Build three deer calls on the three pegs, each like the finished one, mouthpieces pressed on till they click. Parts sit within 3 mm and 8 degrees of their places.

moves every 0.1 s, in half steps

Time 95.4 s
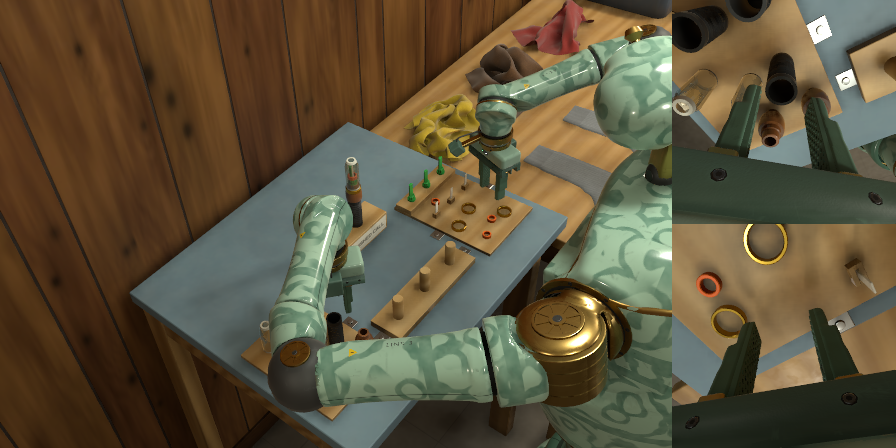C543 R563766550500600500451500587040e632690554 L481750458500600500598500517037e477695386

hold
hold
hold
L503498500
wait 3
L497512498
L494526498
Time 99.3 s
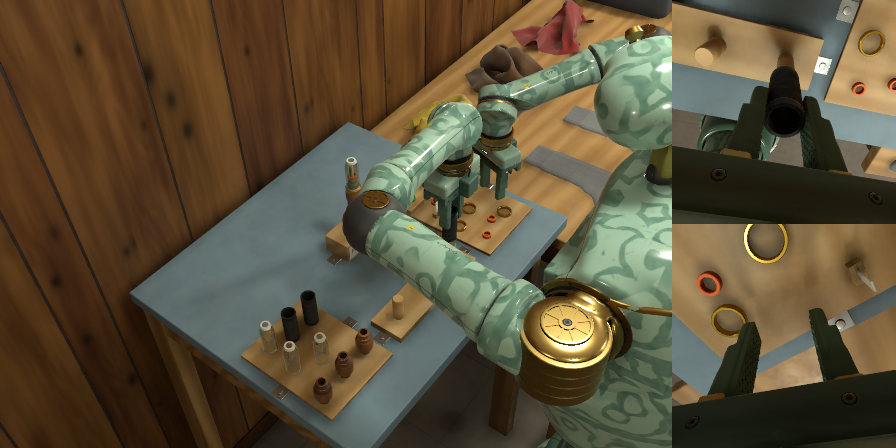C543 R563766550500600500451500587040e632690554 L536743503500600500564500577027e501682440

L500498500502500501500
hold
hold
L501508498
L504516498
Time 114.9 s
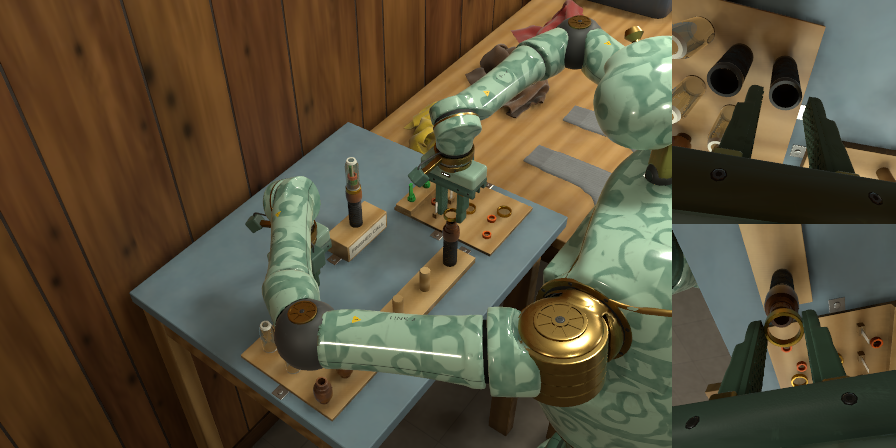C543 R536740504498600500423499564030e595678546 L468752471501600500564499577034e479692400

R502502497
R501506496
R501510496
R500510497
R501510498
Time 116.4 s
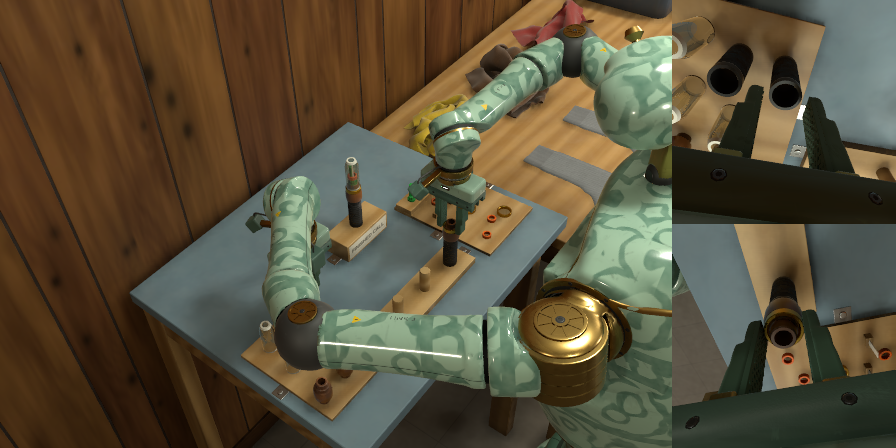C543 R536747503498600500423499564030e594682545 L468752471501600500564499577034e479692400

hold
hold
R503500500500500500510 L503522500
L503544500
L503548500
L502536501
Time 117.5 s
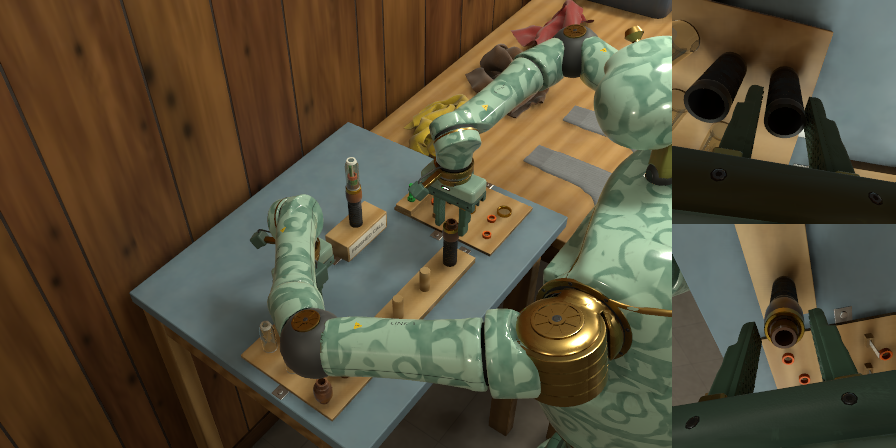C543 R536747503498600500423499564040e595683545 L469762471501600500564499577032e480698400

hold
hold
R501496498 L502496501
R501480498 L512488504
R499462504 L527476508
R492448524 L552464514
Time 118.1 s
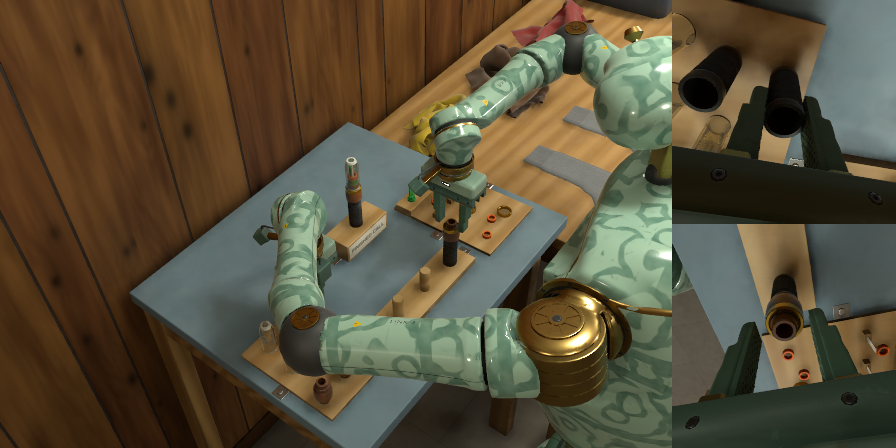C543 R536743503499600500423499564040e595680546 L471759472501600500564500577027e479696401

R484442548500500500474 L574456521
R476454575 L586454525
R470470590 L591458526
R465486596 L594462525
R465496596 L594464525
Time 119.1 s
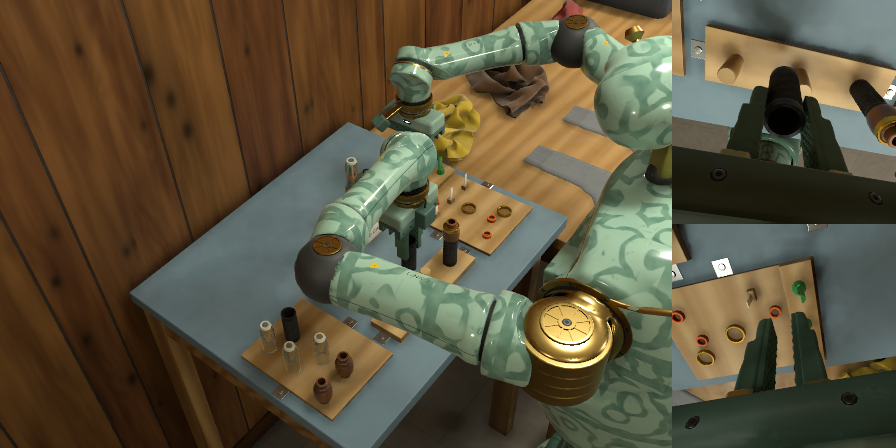C543 R521742546499600499423500563014e593679545 L518742485500600500564500577027e486682421

R490572523 L540512510e513514522
R495558506 L519512502
R497542500500500503500
R500522500
L502498501
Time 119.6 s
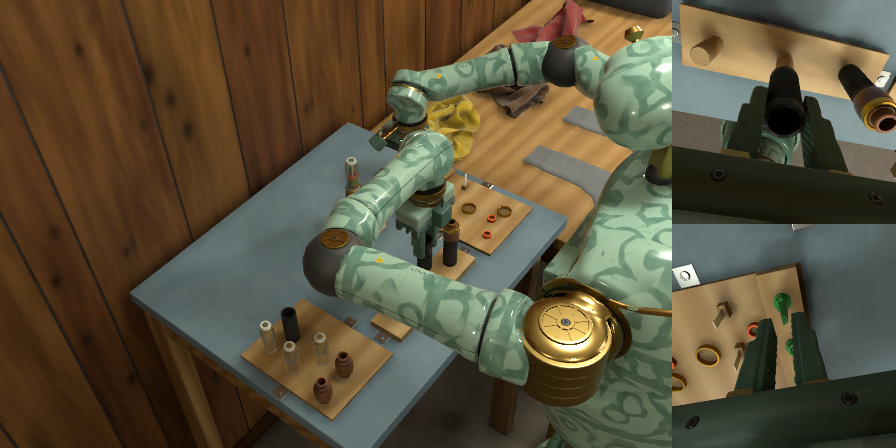C543 R520755549498600499423499564014e592686544 L523744487501600500564500577027e488684424

hold
hold
L501510498
L501520498
L501520498
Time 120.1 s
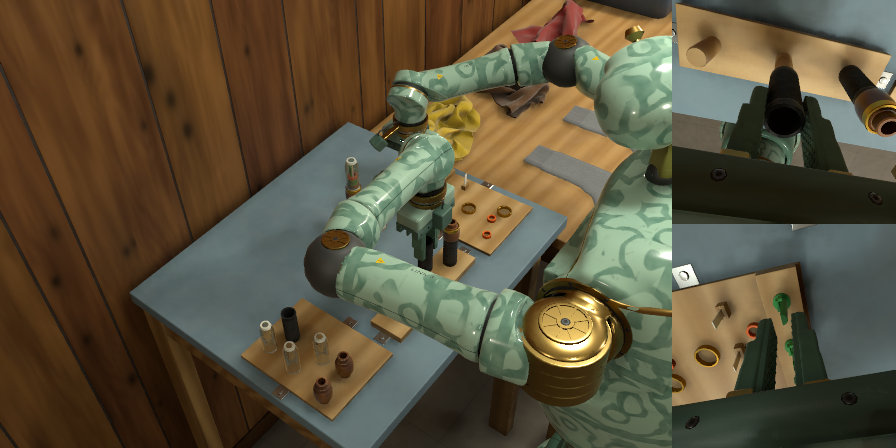C543 R520755549497600499423498564014e592686544 L523746487501600500564500577027e488686424

L500518500
L501530498
L501544498
L500548500
L500546500
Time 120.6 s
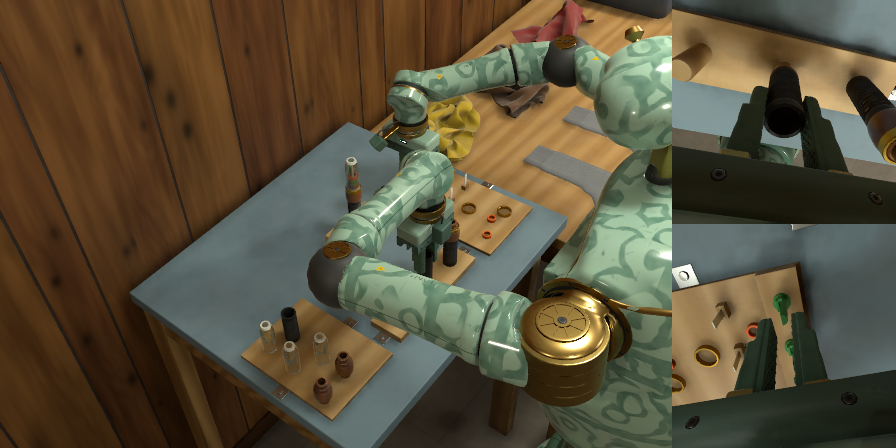C543 R520755549497600499423498564014e592686544 L523756487501600500564500577027e489692424

L501532498
L501516498502500501500
L501506498
hold
hold
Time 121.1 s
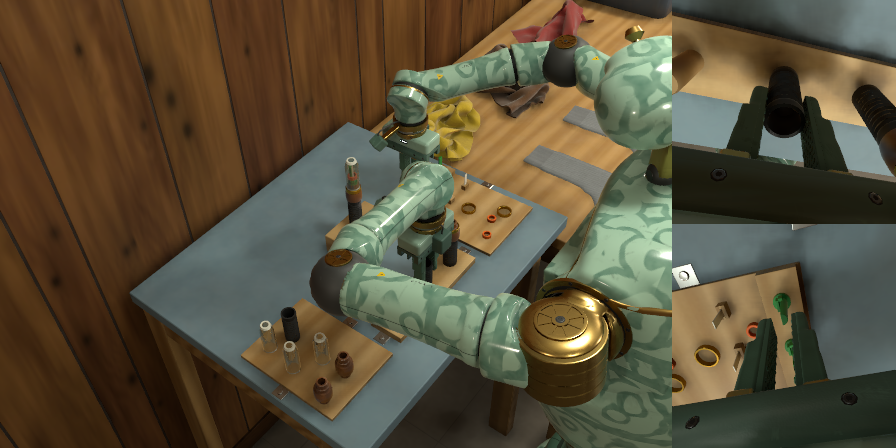C543 R520755549497600499423498564014e592686544 L523760487500600501564499577027e489695424

R498516499 L500500500500500500510
R498530499
R498534499
R500526500
R501514498
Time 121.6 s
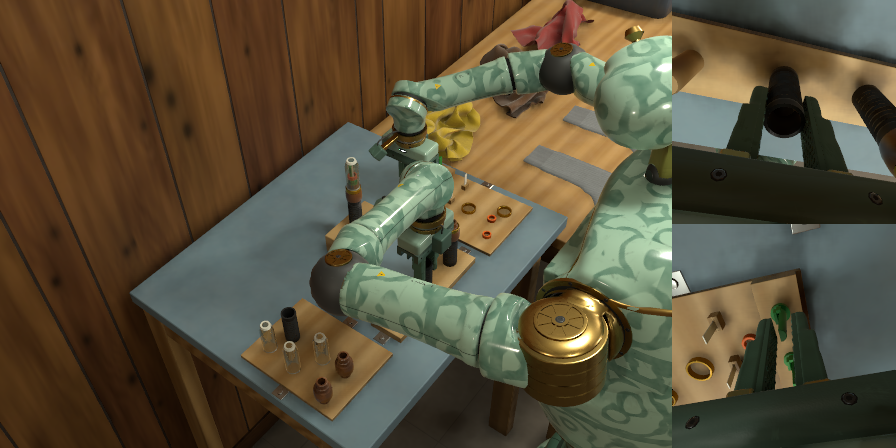C543 R519762549498600499423499564014e591690543 L523760487500600500564500577027e489695424

hold
hold
R500498500500502500486
hold
R501498498
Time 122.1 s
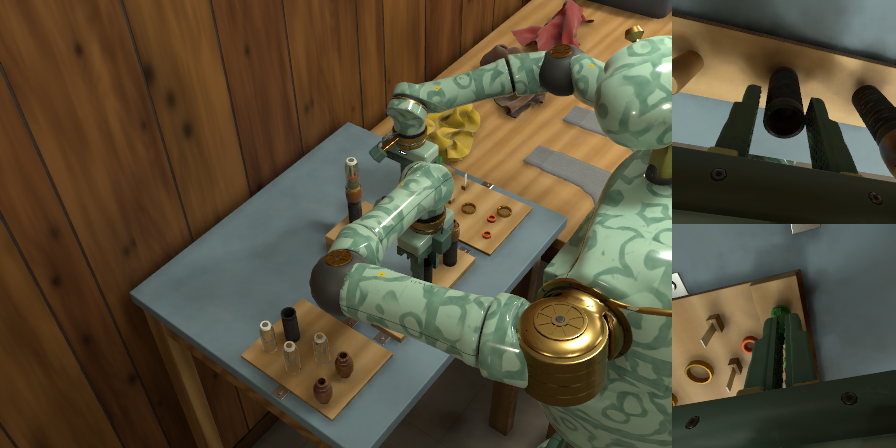C543 R519762549498600499423499564004e590690543 L523760487500600501564499577037e489695424

hold
R500496500 L501496498
R500484500 L501480498
R501464498 L500460500
R503438500 L498432499
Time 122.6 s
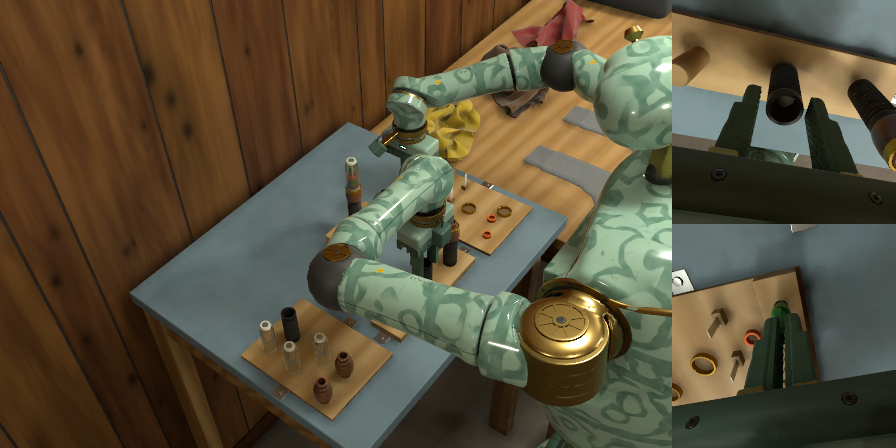C543 R519757549497600499423498564004e591688543 L523755487500600501564499577037e489692424

R504416495 L494416491
R510408477 L472440461e476466462
R518414456501500498500 L448480433498500499505
R524426435 L434506418
R529438422 L433514417
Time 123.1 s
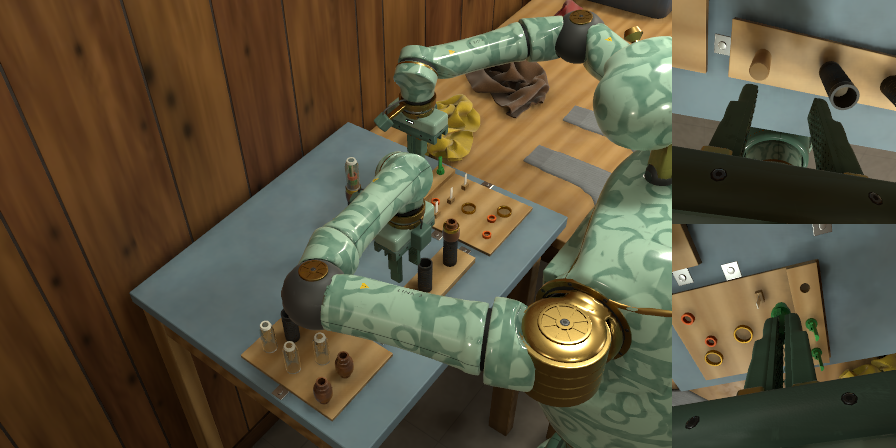C543 R523736539497600501423498564004e596675546 L512746473500600501564499577042e481685410

R533454412 L433518417
R534464408 L434520418
R535472404 L434522415
R535478401 L435524416e495522401
R534488405 L437524420
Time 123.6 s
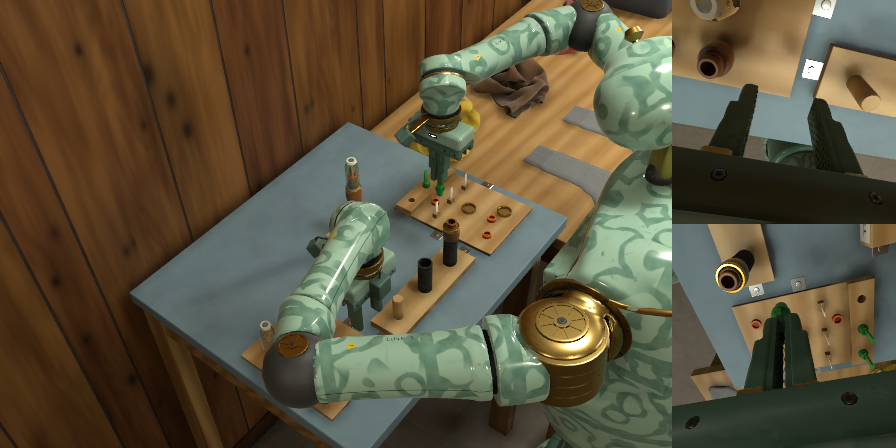C543 R532727514498600500423498564004e598670546 L494751452501600501564499577042e476689384

R531496413 L439526424
R523512440 L452522441
R511524468 L469518462
R504520491 L485510484
R501508498499500502500 L495504494
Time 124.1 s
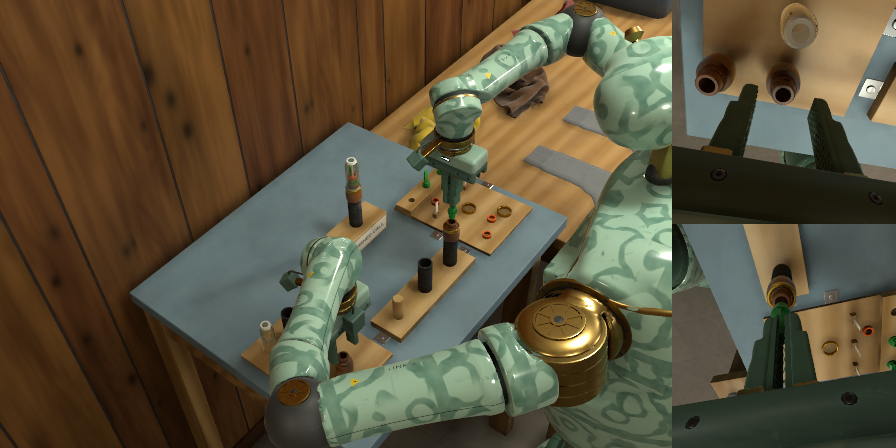C543 R536731504498600500423499564004e596672545 L484756441500600500564499577042e478692369

hold
hold
R501500498
R501502498500502500500
R501506498
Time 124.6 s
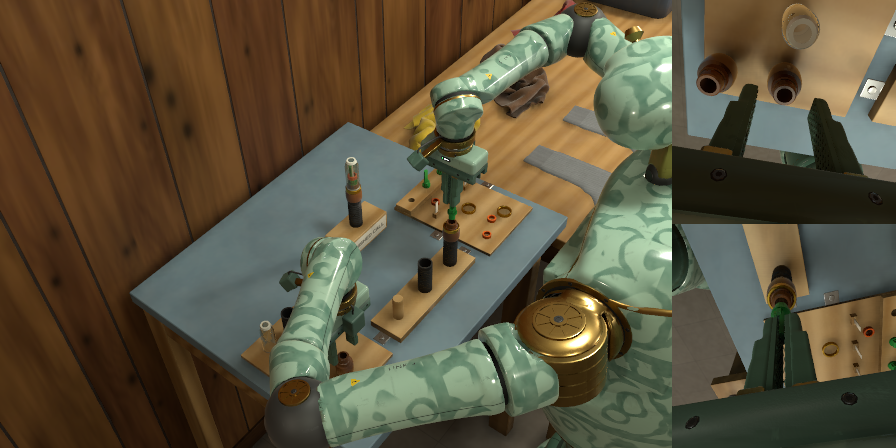C543 R536731503498600499424498565004e596672545 L484756441500600500564500577042e478692369

R501508498
R500508500
R500508500
R500508500
R501508498
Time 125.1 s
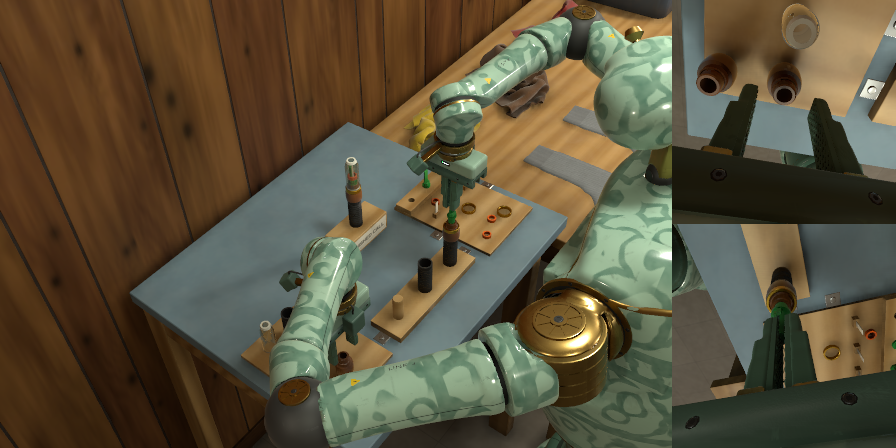C543 R536733503498600499424498565004e596673545 L484756441500600500564500577042e478692369

R501508498
R501510498
R500508500
R500508500
R500508500
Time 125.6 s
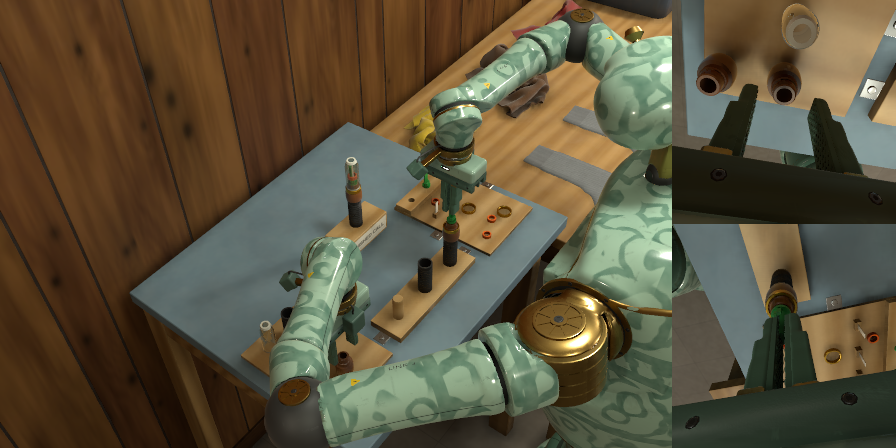C543 R535736503498600500424498565004e595675545 L484756441500600500564500577042e478692369

hold
hold
hold
R503500500500500500510 L501512498
L501528498
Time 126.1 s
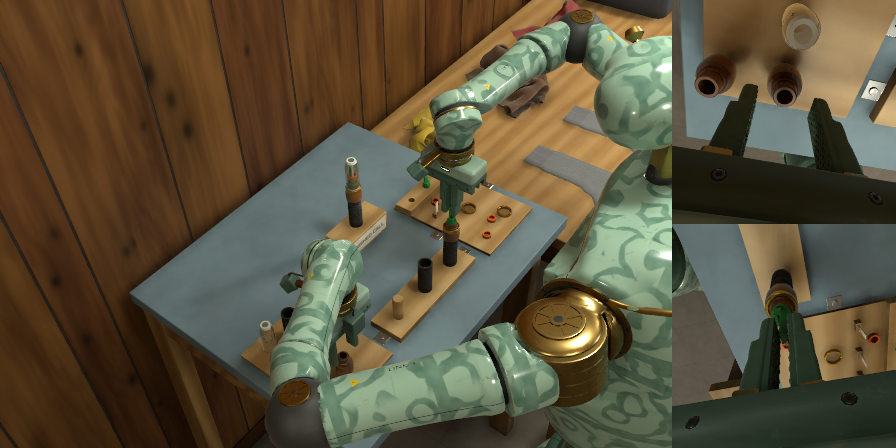C543 R536737503498600500424498565014e595675545 L484758440500600500564500577042e478692369

L500542500
L500548500502500501500
L501538498
L501524498
hold
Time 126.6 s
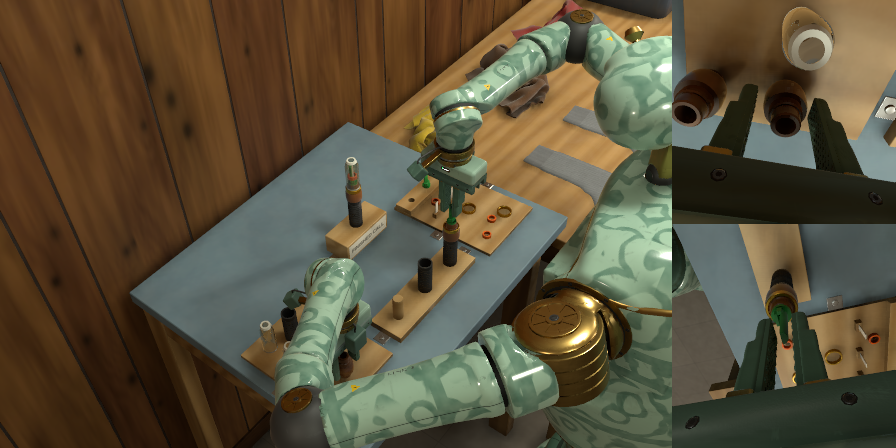C543 R536737503498600500424498565014e595675545 L484767440500600500564500577042e478698370

L500502500
hold
L500500500500500500460
L503498500500500500460
L503498500500500500469
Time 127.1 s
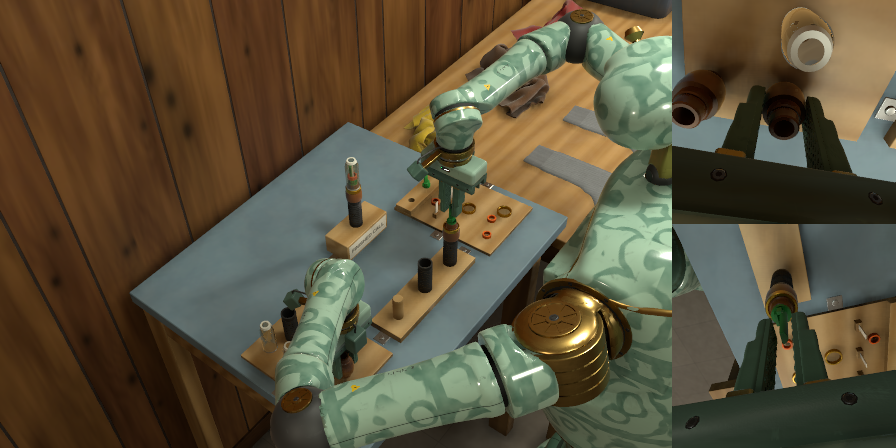C543 R536737503498600499424498565014e595675545 L484767441500600501564500577031e479698370

hold
R501488498e500502500 L502490504
R500472500 L509472512
R501452506 L522450527
R501432516 L541436549
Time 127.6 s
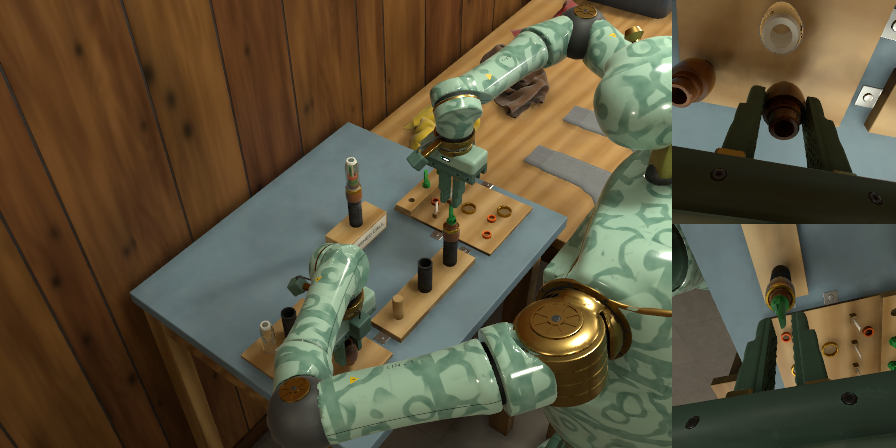C543 R536729504497600500424498565014e596673545 L487760444500600501564500577031e478695372

R499454534 L556432565
R495508559 L563436575
R493554575 L565446579
R495572576 L566452582
R494576571 L570456583500500500500
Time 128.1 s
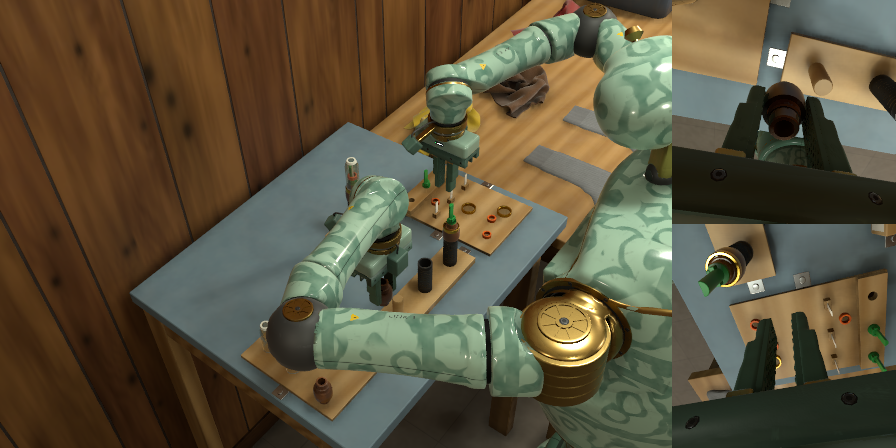C543 R534737521498600499424499565014e602674548 L504745465500600500564500577031e477686395

R494578568 L570462583
R496580565 L571476586
R496578562 L571492586e539498597
R496570552 L560510570
R495554536 L537528543
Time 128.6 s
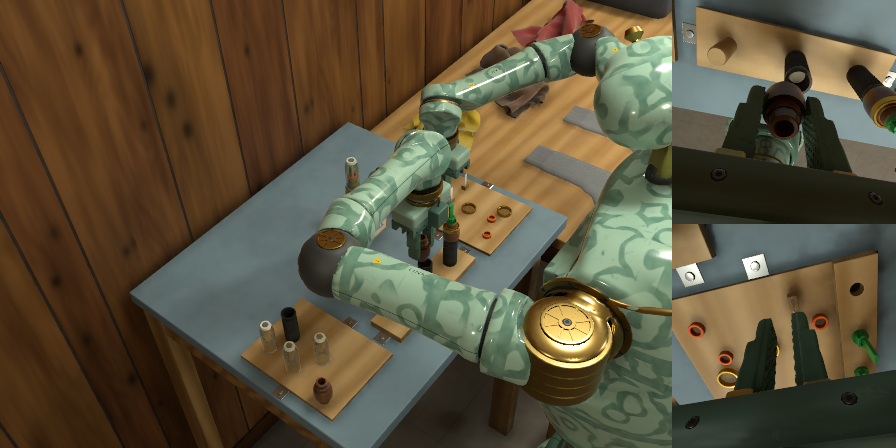C543 R533756537498600499424499565014e604685549 L522743485500600500564501577031e486682421

R497532518 L517530520
hold
R500502500500500500500
hold
hold
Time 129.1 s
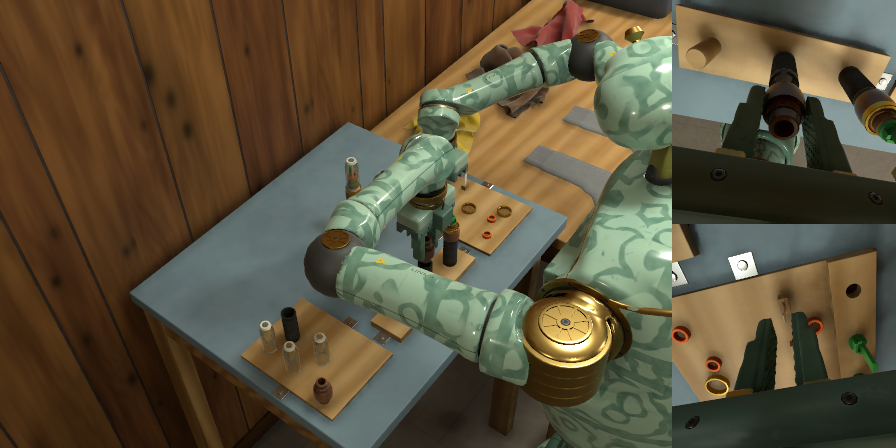C543 R533759539498600499424499565014e603688549 L523746487500600500564500577031e488685424

L500502500
L500504500
L500506500
L500508500
L501508498
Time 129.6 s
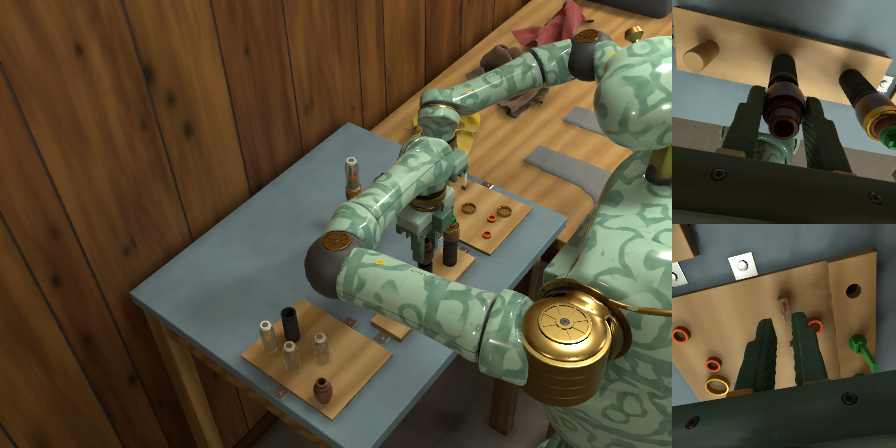C543 R533759539498600499424499565014e603688549 L523747487500600500564500577031e488686424

L501508498
L501508498
L500510500
L500510500
L501508498
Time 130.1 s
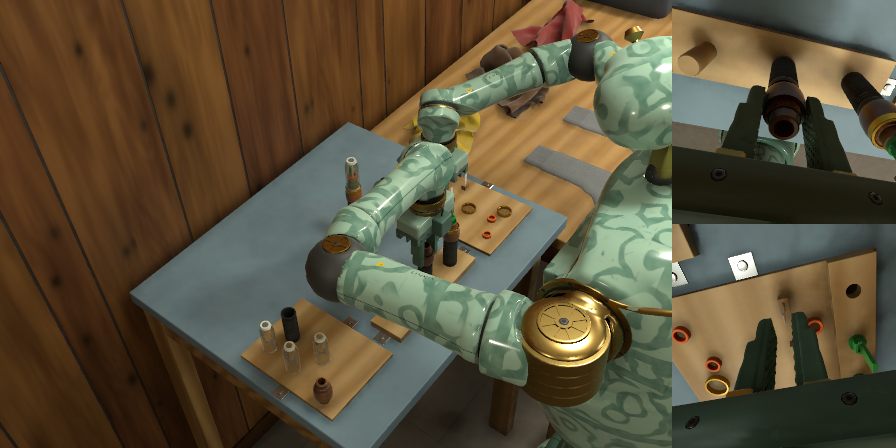C543 R533759539498600499424499565014e603688549 L523750487500600500564500577031e488688424

L501508498
L501508498
L501506498
hold
L500500500
hold
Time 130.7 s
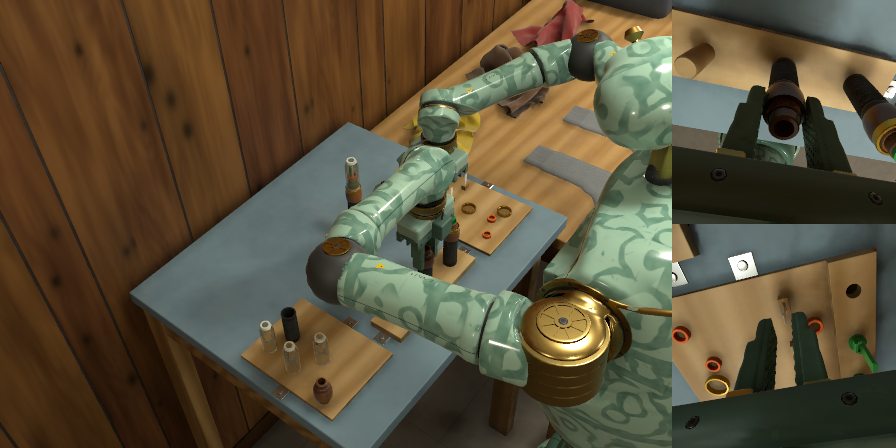C543 R533759538498600499424499565014e603688549 L523752487500600500564500577031e488689424

hold
hold
R501508498500498500500 L501498498500500500511
R500516500
R500516500500498500500
R500512500 L500500500
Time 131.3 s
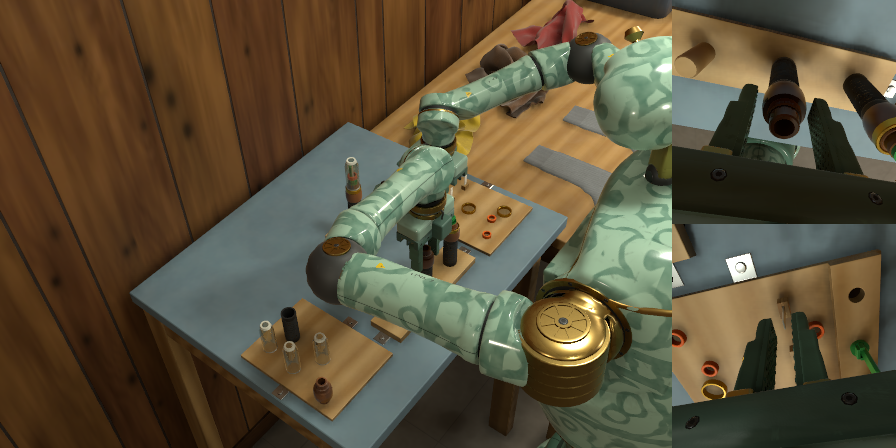C543 R532762539498600499423499564014e603689549 L523752487500600500564500577042e488689424

R501508498
hold
hold
R500498500502500501486
hold
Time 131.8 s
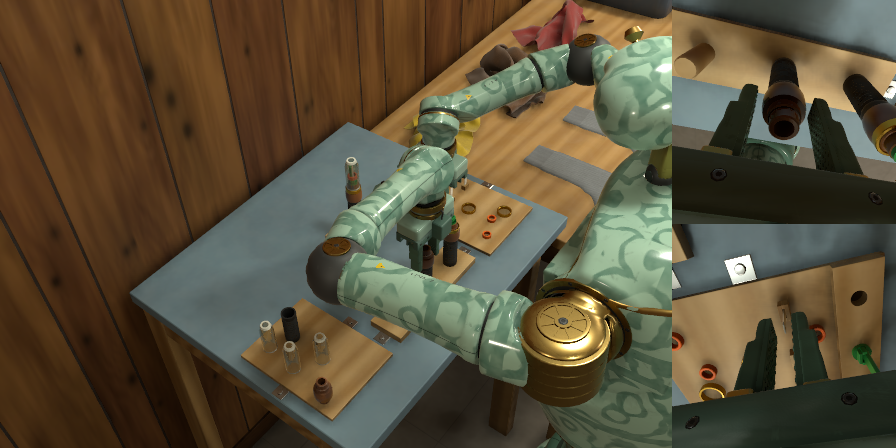C543 R532763539497600500423498564013e603690549 L523752487500600500564500577042e488689424

R501498498500500500500
hold
L501496498
L501478498
R500496500 L498454499
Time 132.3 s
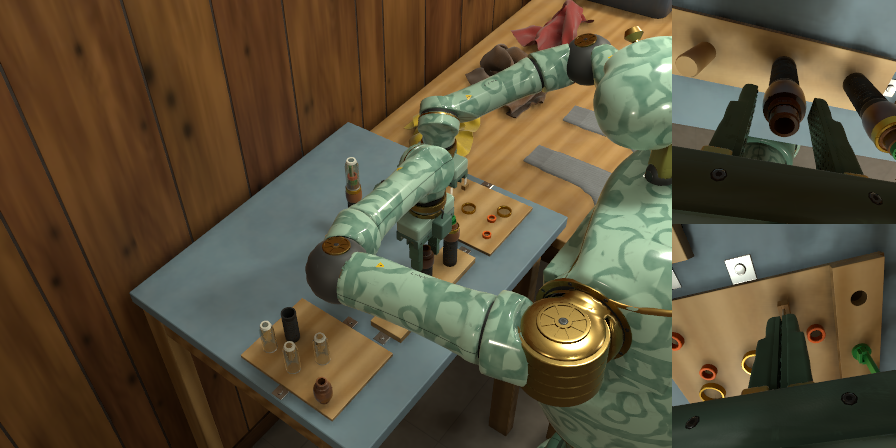C543 R532763538497600500423498564000e603690549 L523750487500600500564500577042e488688424

R500480500 L491428496
R501460498 L477418490
R503430490 L445450476500494500500e479474459
R506410479 L413492462500486500495e469506439
R504404458 L397516455498484499500e467520430
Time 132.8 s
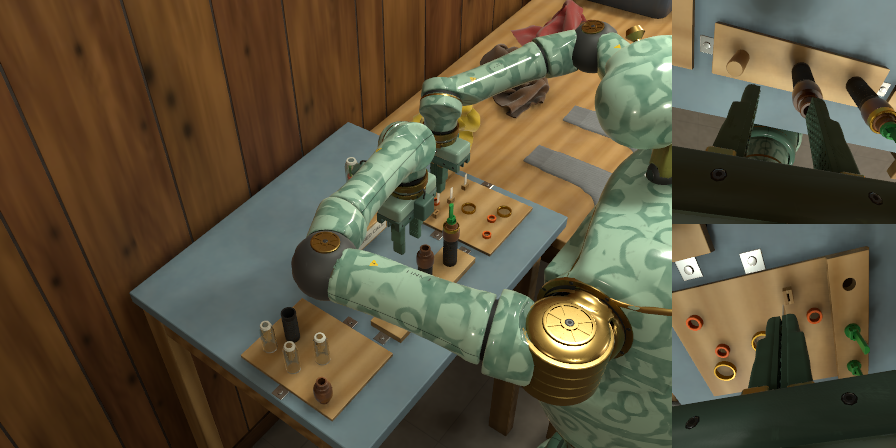C543 R533750537497600500423498564000e604682550 L512737483500600501560499580037e484680416

R506406439 L392522454500484500500
R510410427 L395524456499484502500
R513412422 L395526456499482502500
R511416418500502500500 L395528456499482502500
R510422417 L398530456500484500500
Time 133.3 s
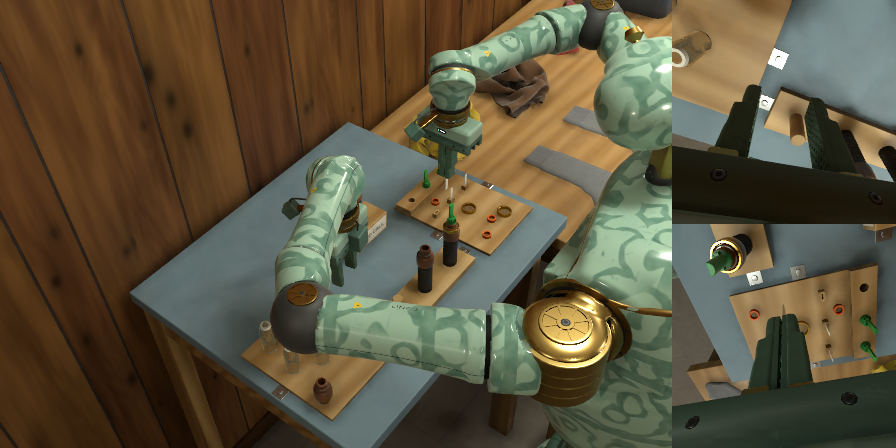C543 R536726518497600500423497564000e603670548 L484744471500600500547500588037e478685399

R510434417 L398530456502484501500
R509452422 L403530459502484501500
R507490448 L421528468499484502500
R502526477 L448522479499488502500
R502544494498500499500 L474512491
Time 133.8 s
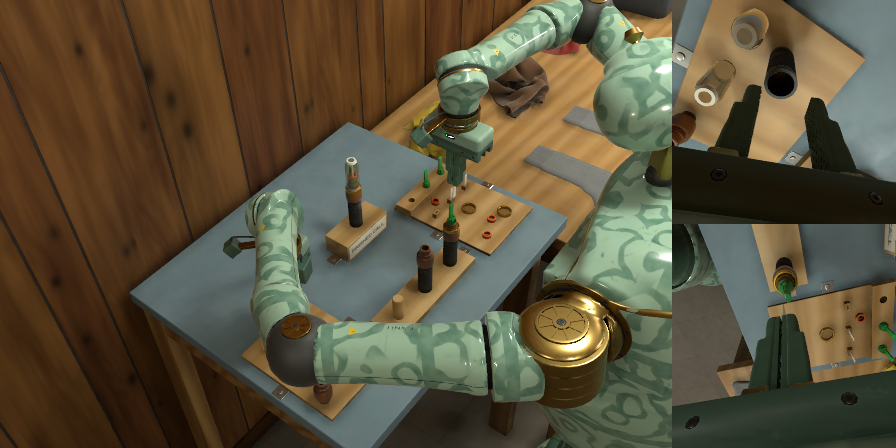C543 R537719502497600500423498564000e597666545 L461751462501600500535500594037e477690392

R501546498
R501542498
R501536498
R500522500
hold
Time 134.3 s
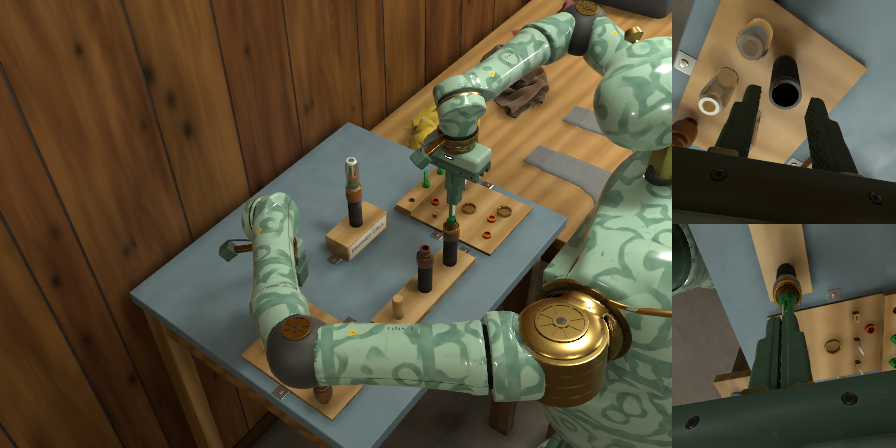C543 R537729502498600500424498564000e596671545 L460752462500600500534500594037e477690392

R501500498
hold
hold
R499500502
R498502503
hold
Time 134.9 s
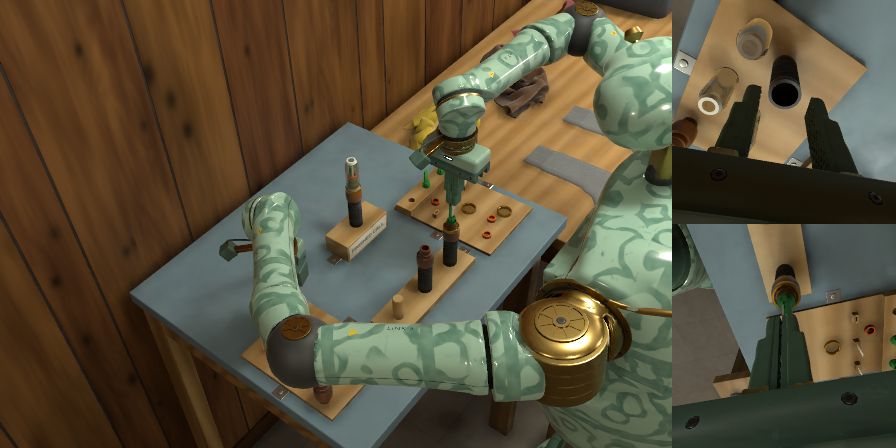C543 R537730503498600500424498564000e596672545 L460752462500600500534500594037e477690392

R500502500
R500502500
R500502500
R501502498
R501504498
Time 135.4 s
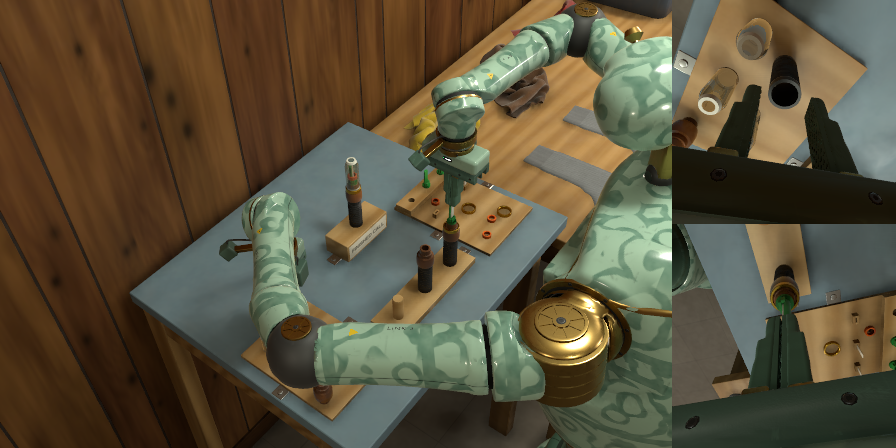C543 R536731503498600500424499564000e596672545 L460752462500600500535500594037e477690392

hold
R501502498
R501502498
R501502498
R501502498
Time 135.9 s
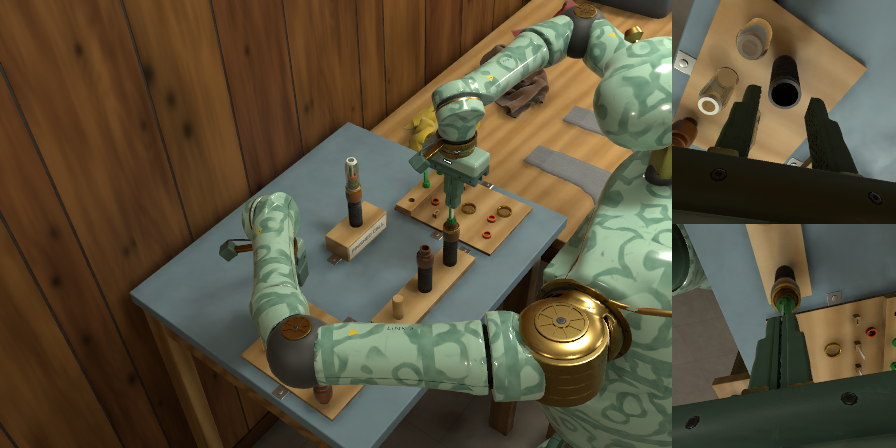C543 R536732503498600500424498564000e596673545 L460752462500600500535500594037e477690392

R501502498
hold
hold
hold
R503500500500500500512 L500522500
